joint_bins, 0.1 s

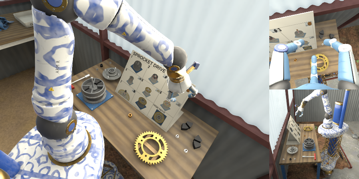R joints 14 13 -53 118 38 31 74, 320 -409 280, 33 -35 -88, -93 -28 -24, 62, tips 0 -39 147, 34 19 147, -33 19 147. Torso joints 576. Base. Camera -161 -244 756, 69 5 -72, 15 -99 7

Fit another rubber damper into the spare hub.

140 143 130 114 143 139 139 112 128 128 128 128 128 128 128 128 128 128 128 128 128
